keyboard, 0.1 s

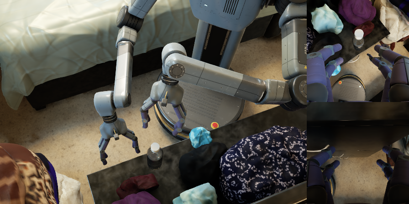R -130 1378 447, 20 82 -54, -93 -1 -36, 130, tips 24 -72 176, 22 78 175, -22 67 176, -22 -67 176. L 39 1087 458, -14 84 -53, -97 0 24, 89, tips 22 54 176, 22 -54 176, -22 -54 176, -22 54 176. Camera 1548, 1 89 45, 100 -1 0

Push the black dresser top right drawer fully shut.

R> a8 r4 w19 z3 thumb -1 1 -1 index 0 -2 0 L> a1 w1
